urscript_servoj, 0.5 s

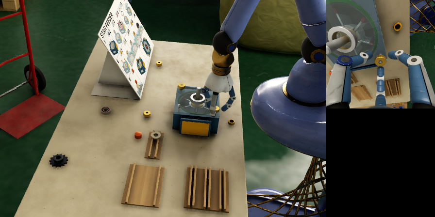R joints 2 21 26 138 -23 25 -104, 339 114 100, 0 -1 -100, -85 53 0, 40, tips 0 -28 146, 24 14 147, -24 14 147. Torso joints 590. Base. Camera 187 1270 980, 22 -76 -61, -95 -31 4
servoj([0.0325, 0.3694, 0.4612, 2.4144, -0.4040, 0.4308, -1.8109])
rq_move(183)
set_thumb([0.000, -0.028, 0.146])
set_index([0.024, 0.014, 0.147])
set_middle([-0.024, 0.014, 0.147])
set_torso([0.590])
set_base([0.000, 0.000, 0.0000])

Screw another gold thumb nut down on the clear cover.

servoj([0.1318, 0.3878, 0.5718, 2.4180, -0.5061, 0.4441, -2.2373])
rq_move(218)
set_thumb([0.000, -0.020, 0.146])
set_index([0.016, 0.009, 0.146])
set_middle([-0.016, 0.009, 0.145])
set_base([0.000, 0.000, -0.0001])
